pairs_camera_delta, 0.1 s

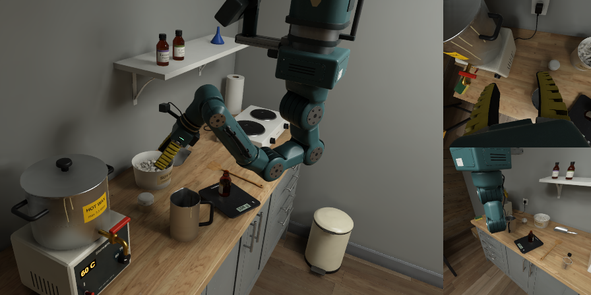R -179 31 1071, -62 68 38, -2 -49 87, 71. Base. Camera 890, 8 -88 -47

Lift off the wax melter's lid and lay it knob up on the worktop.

position x=-20 y=+8 z=-38 rotation rx=-1.0 ry=-7.3 rz=-3.6 grip=-1
